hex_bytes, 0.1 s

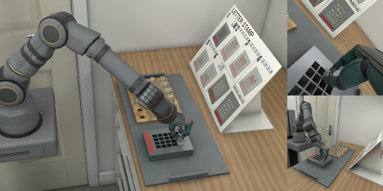R 138 861 870, 0 100 0, 98 0 21, 4, tips 13 27 104, 13 49 106, 6 38 53. Base. Camera 913, 2 63 78, 100 -3 0

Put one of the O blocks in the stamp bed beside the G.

800800807800800800F1F7FE7DF8077FF81D808800800800800800800
